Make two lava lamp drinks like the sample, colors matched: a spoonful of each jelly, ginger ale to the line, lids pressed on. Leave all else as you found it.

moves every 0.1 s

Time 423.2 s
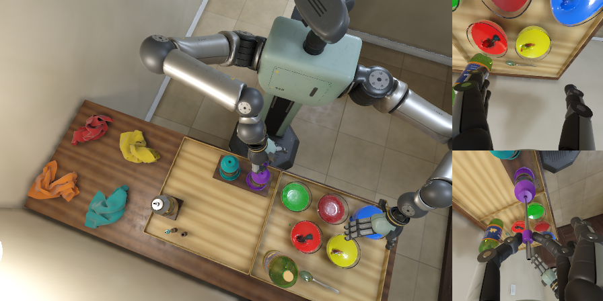C575 R534710294529594479564498577010t500485644i523578645m500513646r477578645e454643357 L627737230484586452594500467126t500575645i523426647m500426646r477426647e694691308

R499506502
R499506502
R499507501
R499506501
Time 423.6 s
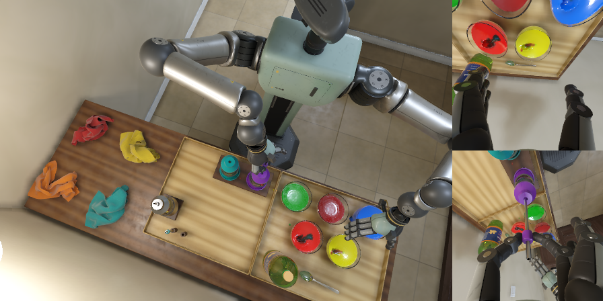C575 R533713294528594479564498577010t500485644i523578645m500513646r477578645e453645356 L627737230483586452594500467126t500575645i523426647m500426646r477426647e694691308

R499503502
hold
R500500502
hold
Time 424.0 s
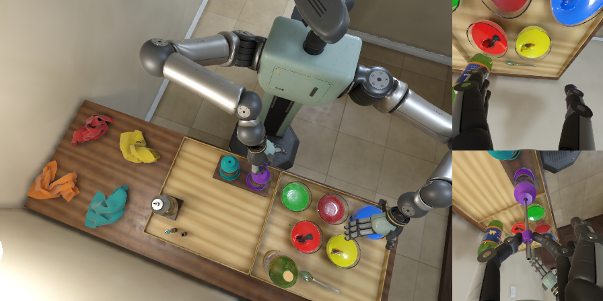C575 R534714294529594479564498577010t500485644i523578645m500513646r477578645e453645356 L627737230483586452594500467126t500575645i523426647m500426646r477426647e694691308

hold
hold
hold
hold
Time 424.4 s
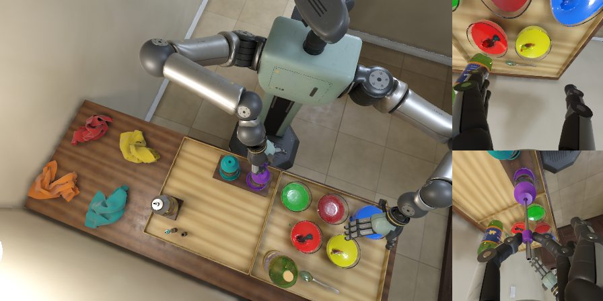C575 R534714294529594479564498577010t500485644i523578645m500513646r477578645e453645356 L627737230484586452594500467126t500575645i523426647m500426646r477426647e694691308

hold
hold
hold
hold
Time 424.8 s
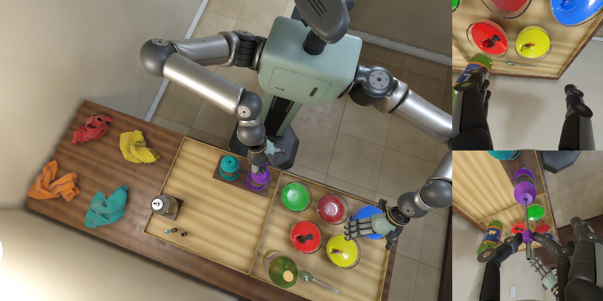C575 R534714294529594479564498577010t500485644i523578645m500513646r477578645e453645356 L627737230483586452594500467126t500575645i523426647m500426646r477426647e694691308

hold
hold
hold
hold
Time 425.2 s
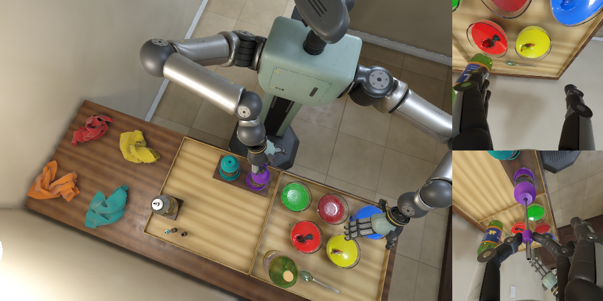C575 R534714294529594479564498577010t500485644i523578645m500513646r477578645e453645356 L627737230483586452594500467126t500575645i523426647m500426646r477426647e694691308

hold
hold
hold
hold
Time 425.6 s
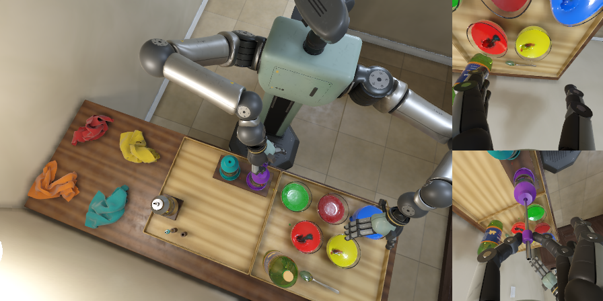C575 R534714294529594479564498577010t500485644i523578645m500513646r477578645e453645356 L627737230483586452594500467126t500575645i523426647m500426646r477426647e694691308

hold
hold
hold
hold
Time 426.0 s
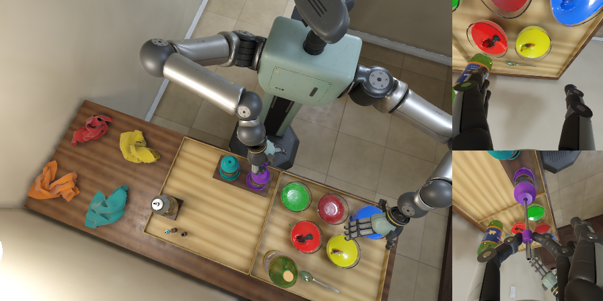C575 R534714294529594479564498577010t500485644i523578645m500513646r477578645e453645356 L627737230483586452594500467126t500575645i523426647m500426646r477426647e694691308

hold
hold
hold
hold
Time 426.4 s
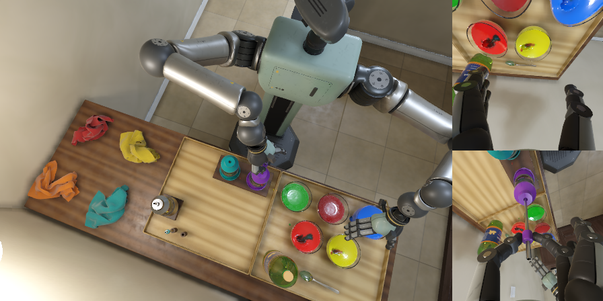C575 R534714294529594479564498577010t500485644i523578645m500513646r477578645e453645356 L627737230483586452594500467126t500575645i523426647m500426646r477426647e694691308

hold
hold
hold
hold
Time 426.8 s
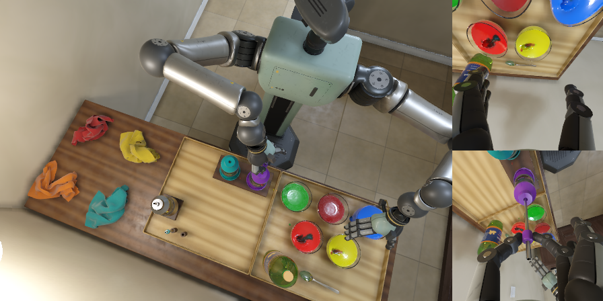C575 R534714294529594479564498577010t500485644i523578645m500513646r477578645e453645356 L627737230483586452594500467126t500575645i523426647m500426646r477426647e694691308

hold
hold
hold
hold
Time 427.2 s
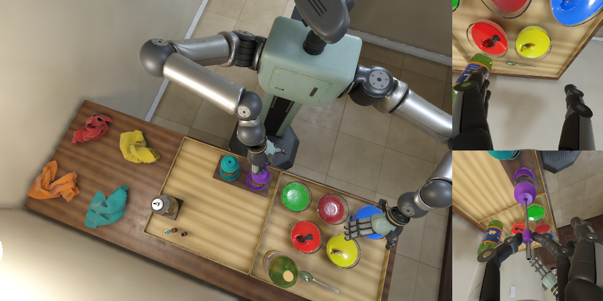C575 R534714294529594479564498577010t500485644i523578645m500513646r477578645e453645356 L627737230483586452594500467126t500575645i523426647m500426646r477426647e694691308

hold
hold
hold
hold
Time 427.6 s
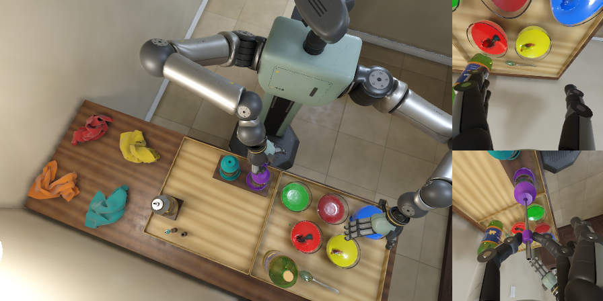C575 R534714294529594479564498577010t500485644i523578645m500513646r477578645e453645356 L627737230483586452594500467126t500575645i523426647m500426646r477426647e694691308

hold
hold
hold
hold
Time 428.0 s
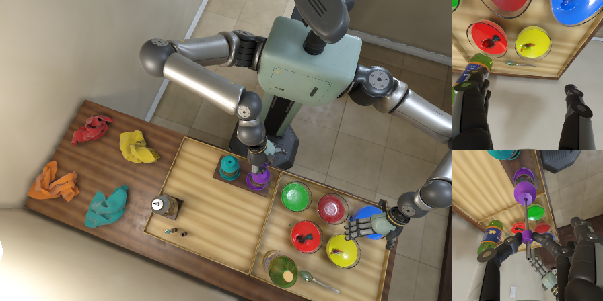C575 R534714294529594479564498577010t500485644i523578645m500513646r477578645e453645356 L627737230483586452594500467126t500575645i523426647m500426646r477426647e694691308

hold
hold
hold
hold
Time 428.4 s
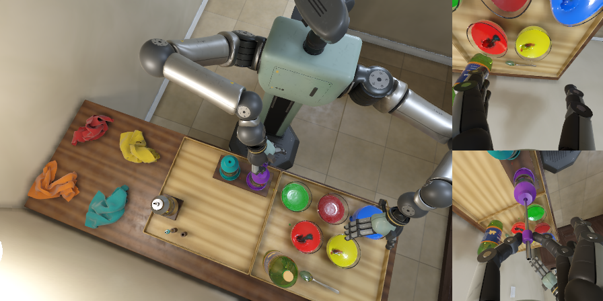C575 R534714294529594479564498577010t500485644i523578645m500513646r477578645e453645356 L627737230483586452594500467126t500575645i523426647m500426646r477426647e694691308

R499502502
R499506502
R499513501
R499519501
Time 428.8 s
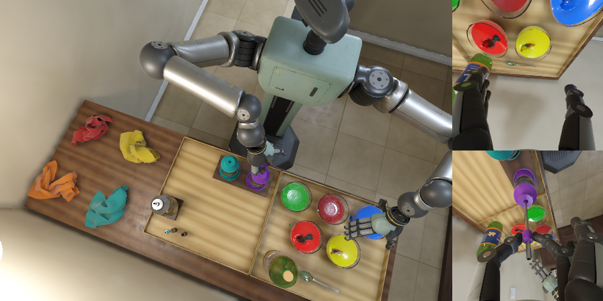C575 R534717294529594479564498577010t500485644i523578645m500513646r477578645e453647355 L627737230483586452594500467126t500575645i523426647m500426646r477426647e694691308

R499525502e498509494
R499529502
R499531502t500512495m500480492r500499500
R499533501t500508497i500499501m500487495
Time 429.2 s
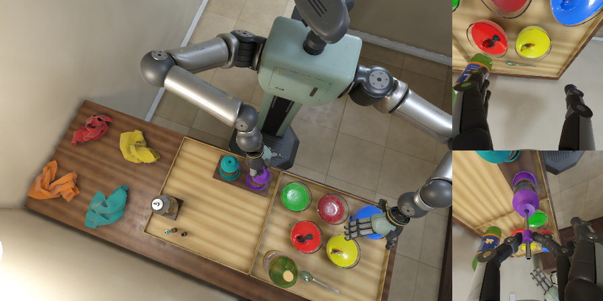C575 R534731294529594480564497577011t500485644i523578645m500513646r477577645e451652352 L627737230483586452594500467126t500575645i523426647m500426646r477426647e694691308

R499532501t500506498m500490497
R499530502m500489496
R498526502
R498520502e501508494
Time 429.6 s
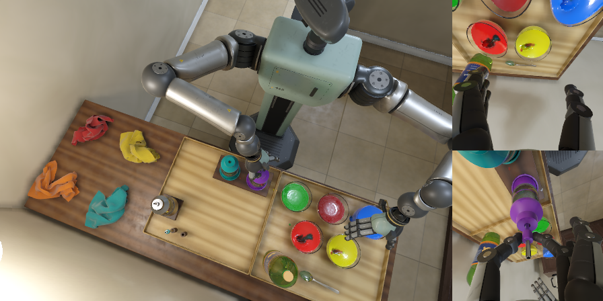C575 R533743294529594480563497577011t500485645i523577646m500514646r477577645e450659348 L627737230483586452594500467126t500575645i523426647m500426646r477426647e694691308

R499513502
R499508501t500505498m500492497
Rt500502499m500497499
Rt500499500m500501500
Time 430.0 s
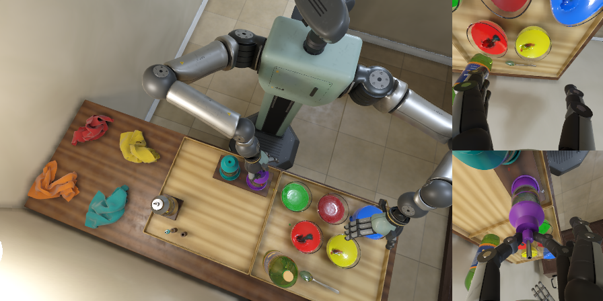C575 R533746294529594479563498577013t500484645i523577646m500515647r477577645e451660346 L627737230483586452594500467126t500575645i523426647m500426646r477426647e694691308

hold
Rt500499500
Rt500498500m500501500
Rt500496500m500503499
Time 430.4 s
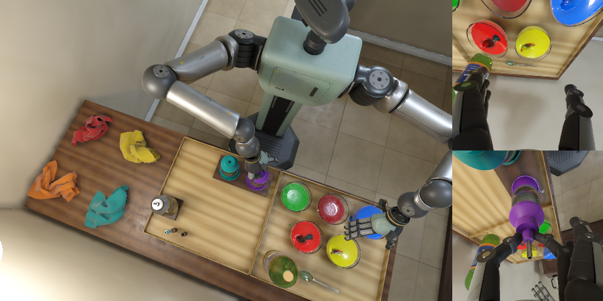C575 R533746294529594479563498577015t500483645i523577646m500517647r477577645e451660347 L627737230483586452594500467126t500575645i523426647m500426646r477426647e694691308

Rt500491500i500509496m500507499r500508496
Rt500487500i500514492m500509500r500514493
Rt500491500i500517489r500514492
Rt500496500i500515489m500503500r500513491
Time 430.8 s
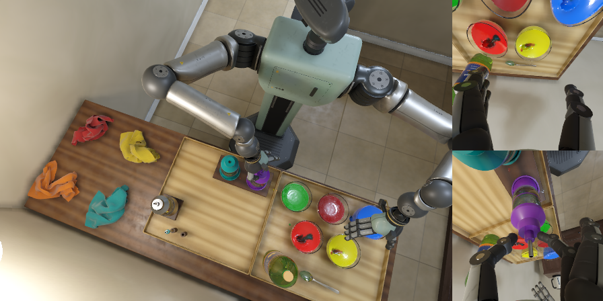C575 R533747294529594479563497577034t500473645i523591638m500525647r477590639e451660347 L627737230483586452594500467126t500575645i523426647m500426646r477426647e694691308

Ri500512491m500501500r500513491
Rr500509493
Ri500505497r500506495
Ri500503498r500503497
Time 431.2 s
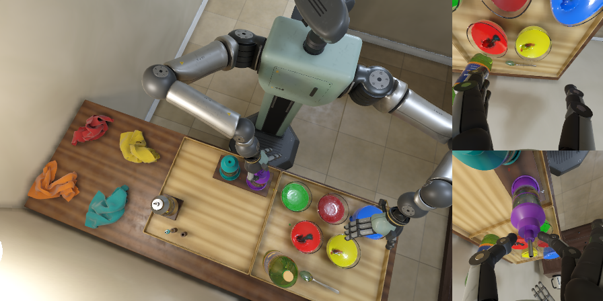C575 R533746294529594479563497577034t500473645i523601630m500525646r477600631e451660347 L627737230483586452594500467126t500575645i523426647m500426646r477426647e694691308

hold
hold
hold
Rr500501500
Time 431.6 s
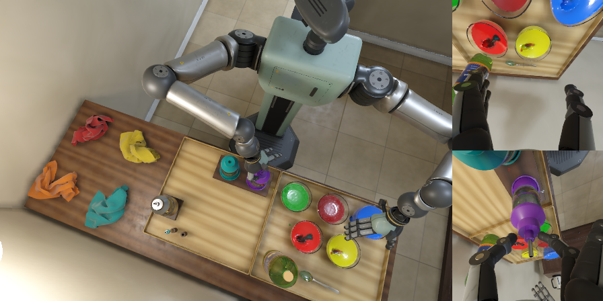C575 R533746294529594479563497577034t500473645i523603629m500525646r477602629e451660346 L627737230483586452594500467126t500575645i523426647m500426646r477426647e694691308

R499496502
R498490503
R496481504
R495471504
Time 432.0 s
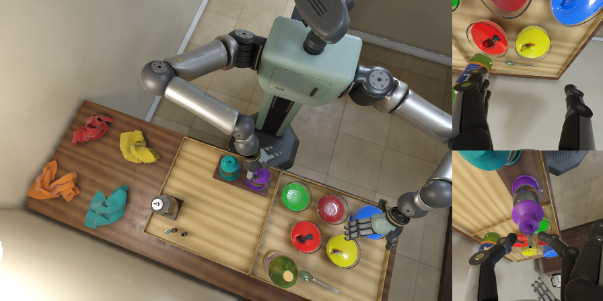C575 R533742294529594479564497577034t500473645i523602629m500525646r477603629e450658348 L627737230483586452594500467126t500575645i523426647m500426646r477426647e694691308

R489472501500503500500
R479479493500507500500
R465491484501512500500
R455502475500516501500e490504511
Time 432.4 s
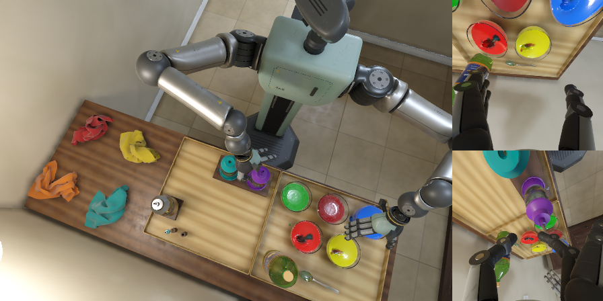C575 R521734290526594476573497568034t500473645i523603629m500525646r477603629e447656355 L627737230483586452594500467126t500575645i523426647m500426646r477426647e694691308

R448509470500519501500e491506509
R446510468500521501500
R447510469500521501500
R448509469500520501500
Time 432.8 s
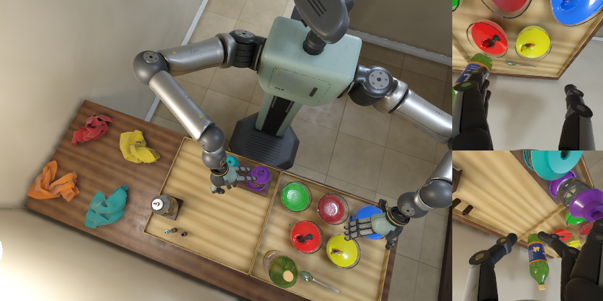C575 R498738276517594470590498543034t500473645i523602629m500525646r477603629e443659358 L627737230484586452594500467126t500575645i523426647m500426646r477426647e694691308

R448509469499520501500
R447510469499521501500e501508493
R447510469500521501500e505505489
R448510468500520501500e507506486
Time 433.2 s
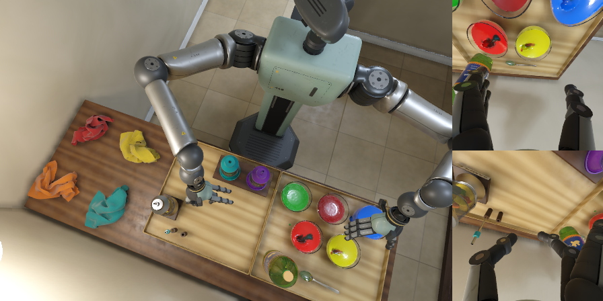C575 R474743262506594467599498513034t500473645i523602629m500525646r477603629e443663355 L627737230484586452594500467126t500575645i523426647m500426646r477426647e694691308

R449509468499520501500e509507483
R448509468499520501500
R448510468500521501500
R449510469500520501500
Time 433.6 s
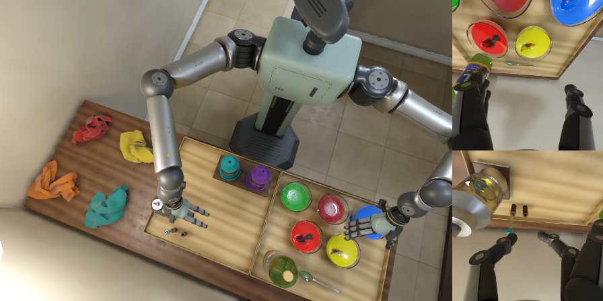C575 R451747248495594467599499483034t500473645i523602629m500525646r477603629e447667347 L627737230484586452594500467126t500575645i523426647m500426646r477426647e694691308

R456508473499517502500
R469505481499512502500
R482502490499507501500
R493500497499503500500
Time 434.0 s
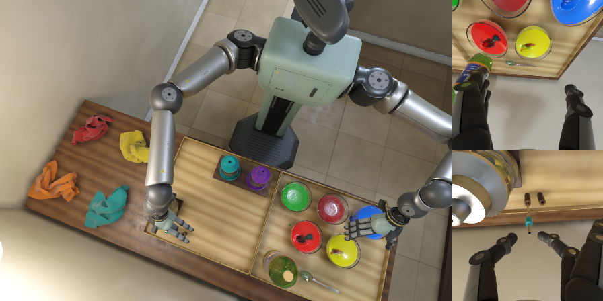C575 R438749241489594468594500467034t500473645i523602629m500525646r477603629e454671338 L627737230484586452594500467126t500575645i523426647m500426646r477426647e694691308

hold
hold
hold
hold
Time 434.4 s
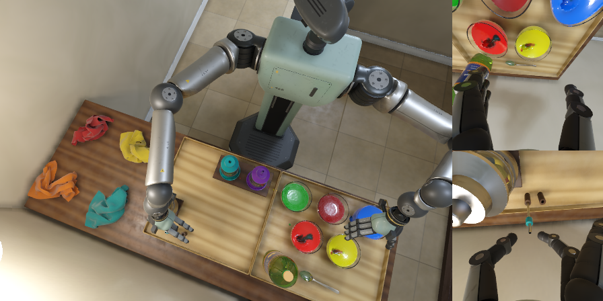C575 R439749241489594468594500467034t500473645i523602629m500525646r477603629e454671338 L627737230484586452594500467126t500575645i523426647m500426646r477426647e694691308

R501499501
R501499501
hold
hold
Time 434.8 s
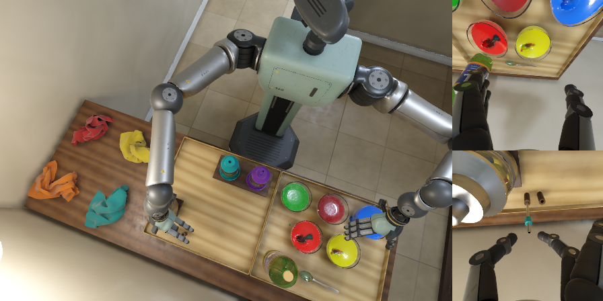C575 R439749240489594468595500467034t500473645i523602629m500525646r477603629e454671338 L627737230484586452594500467126t500575645i523426647m500426646r477426647e694691308

hold
hold
hold
hold
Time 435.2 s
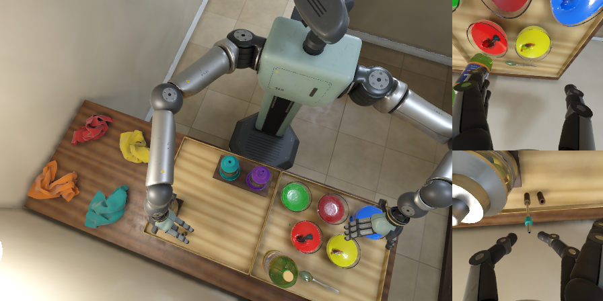C575 R439749240489594468595500467034t500473645i523602629m500525646r477603629e454671338 L627737230484586452594500467126t500575645i523426647m500426646r477426647e694691308

hold
hold
hold
hold
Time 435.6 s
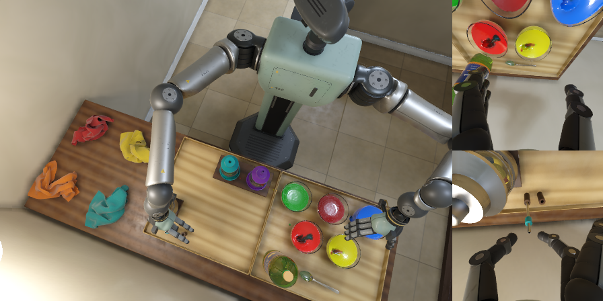C575 R439749240489594468595500467034t500473645i523602629m500525646r477603629e454671338 L627737230484586452594500467126t500575645i523426647m500426646r477426647e694691308

hold
hold
hold
hold
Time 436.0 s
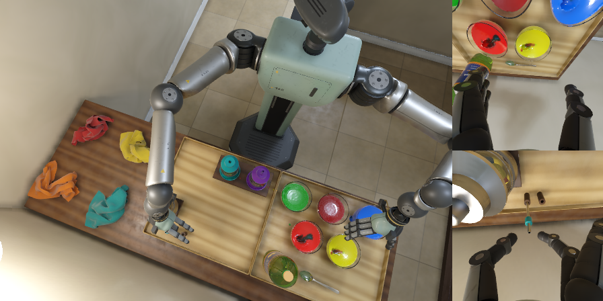C575 R439749240489594468595500467034t500473645i523602629m500525646r477603629e454671338 L627737230484586452594500467126t500575645i523426647m500426646r477426647e694691308

hold
hold
hold
hold
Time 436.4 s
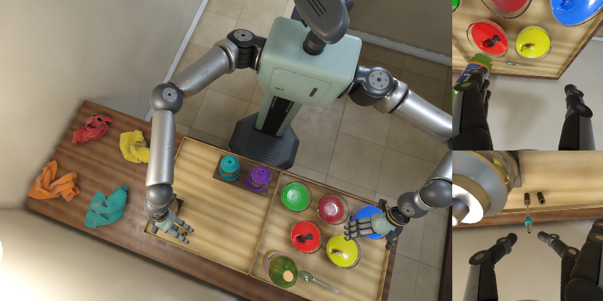C575 R439749240489594468595500467034t500473645i523602629m500525646r477603629e454671338 L627737230484586452594500467126t500575645i523426647m500426646r477426647e694691308

hold
hold
hold
hold
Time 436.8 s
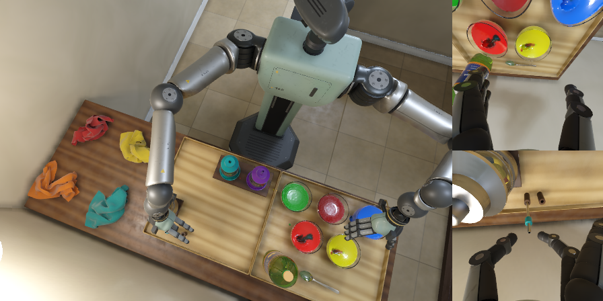C575 R439749240489594468595500467034t500473645i523602629m500525646r477603629e454671338 L627737230484586452594500467126t500575645i523426647m500426646r477426647e694691308

hold
hold
hold
hold
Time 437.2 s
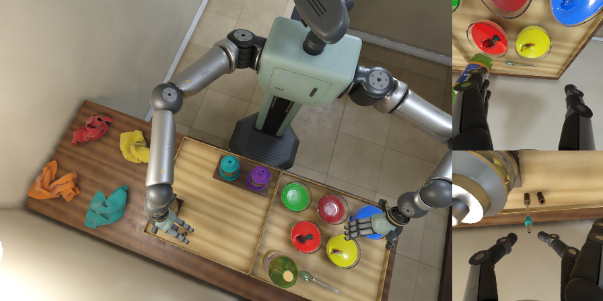C575 R439749240489594468595500467034t500473645i523602629m500525646r477603629e454671338 L627737230484586452594500467126t500575645i523426647m500426646r477426647e694691308

hold
hold
hold
hold
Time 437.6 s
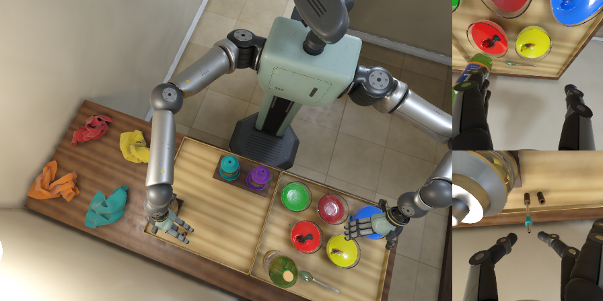C575 R439749240489594468595500467034t500473645i523602629m500525646r477603629e454671338 L627737230484586452594500467126t500575645i523426647m500426646r477426647e694691308

hold
hold
hold
hold
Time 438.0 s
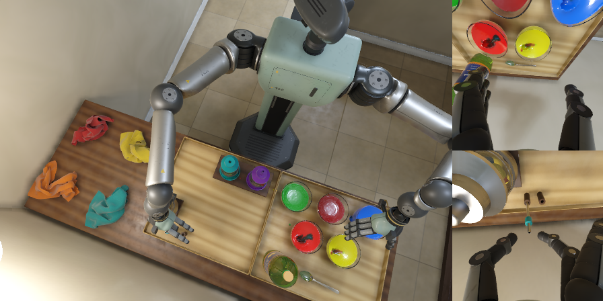C575 R439749240489594468595500467034t500473645i523602629m500525646r477603629e454671338 L627737230484586452594500467126t500575645i523426647m500426646r477426647e694691308

hold
hold
hold
hold
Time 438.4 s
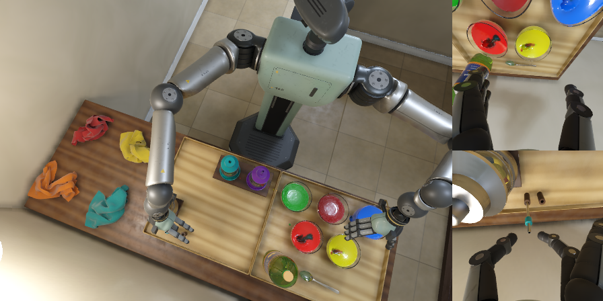C575 R439749240489594468595500467034t500473645i523602629m500525646r477603629e454671338 L627737230484586452594500467126t500575645i523426647m500426646r477426647e694691308

R500503501
R500508499500501500500
R500515498
R500520497
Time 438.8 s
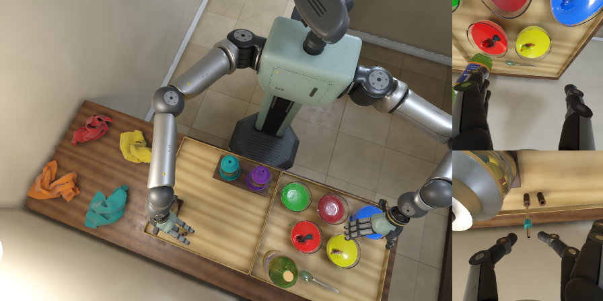C575 R439754239489594468594500467034t500473645i523602629m500525646r477603629e455673337 L627737230484586452594500467126t500575645i523426647m500426646r477426647e694691308

R500521496
R499518496
R498516497
R497515497
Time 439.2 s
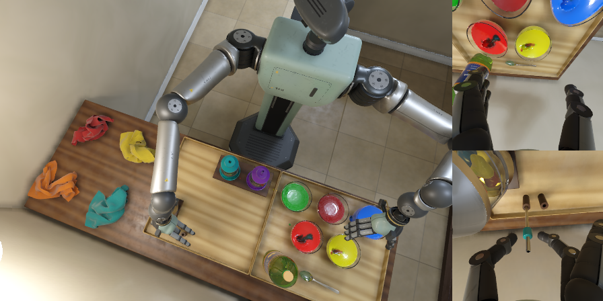C575 R439762237489594468594500467034t500473645i523602629m500525646r477603629e457679334 L627737230484586452594500467126t500575645i523426647m500426646r477426647e694691308

R499511498
R499507499
hold
hold
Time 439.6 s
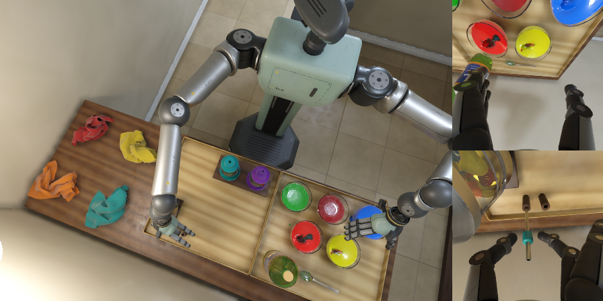C575 R438765236488594468594500467034t500473645i523602629m500525646r477603629e458681332 L627737230484586452594500467126t500575645i523426647m500426646r477426647e694691308

hold
Rt500503500m500497500
Rt500504500m500495500
R500500502t500504500
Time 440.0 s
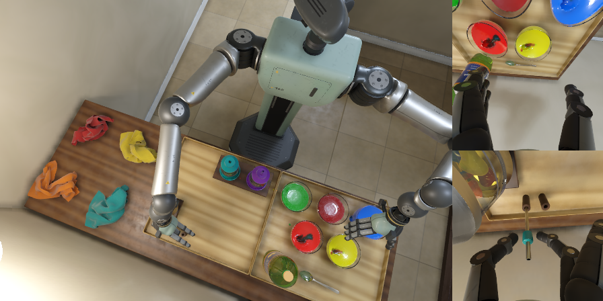C575 R438765236488594468594500467029t500475645i523602629m500522646r477603629e458681332 L627737230484586452594500467126t500575645i523426647m500426646r477426647e694691308

Rt500504500m500495500
Rt500504500m500495500
Rt500504500m500495500
Rt500504500m500495500
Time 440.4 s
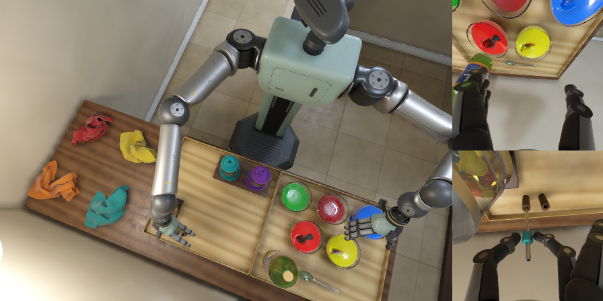C575 R438765236488594468594500467020t500479645i523602629m500517646r477603629e458681332 L627737230484586452594500467126t500575645i523426647m500426646r477426647e694691308

Rt500504500m500495500
Rt500504500m500495500
Rt500499500m500499500
Rt500505498i500499501m500491496r500499501
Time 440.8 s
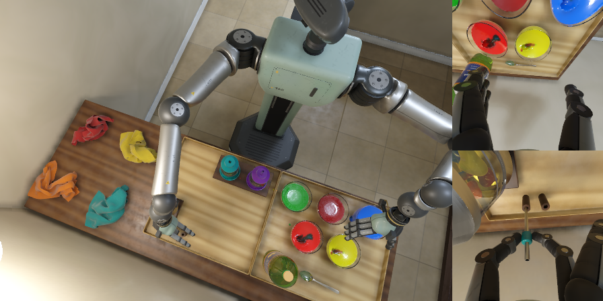C575 R438765236488594468594500467015t500481645i523602629m500514647r477603629e458681332 L627737230484586452594500467126t500575645i523426647m500426646r477426647e694691308

Rt500511496i500496503m500482492r500496504
Rt500516494i500493506m500477489r500493506
Rt500515494i500494505r500493506
Rt500516494i500494505r500494505
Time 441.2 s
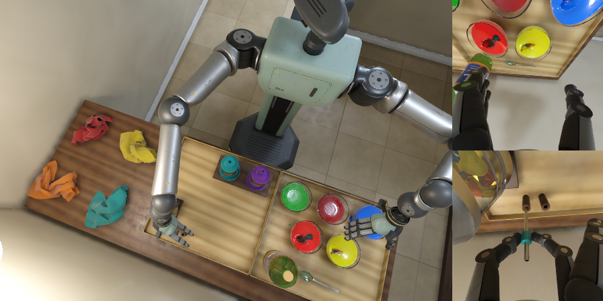C575 R438765236488594468594500467012t500482644i523596635m500512646r477596635e458681332 L627737230484586452594500467126t500575645i523426647m500426646r477426647e694691308

Rt500515494i500494505r500493505
Ri500494504r500494504
Ri500495503m500478489r500495503
Ri500496502r500495503
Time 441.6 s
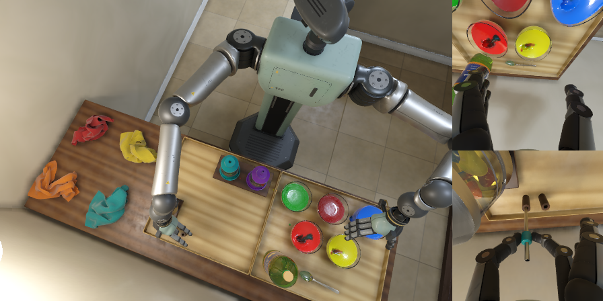C575 R438765236488594468594500467011t500483644i523589640m500512646r477589640e458681332 L627737230484586452594500467126t500575645i523426647m500426646r477426647e694691308

Ri500495503r500494503
Ri500494503r500494503
R499498503i500494503r500495503
Ri500495502r500495503
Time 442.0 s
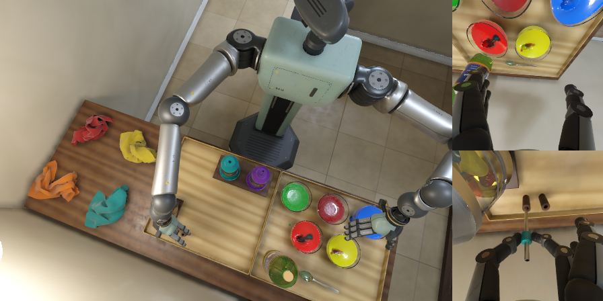C575 R438765236488594468594500467011t500483644i523583643m500512646r477583643e458681332 L627737230484586452594500467126t500575645i523426647m500426646r477426647e694691308

Ri500495502
hold
Ri500497501r500499500
hold
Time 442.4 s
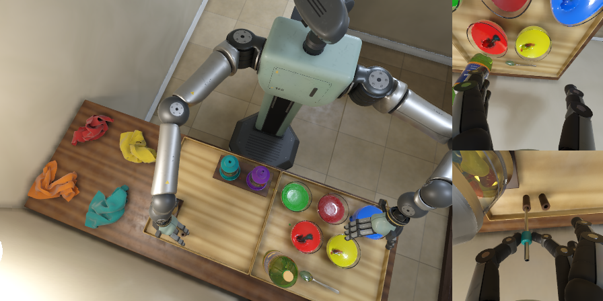C575 R438765236489594468594500467011t500483644i523578645m500512646r477579645e458681332 L627737230484586452594500467126t500575645i523426647m500426646r477426647e694691308

hold
R500497502r500499500
R500493502
R500485502
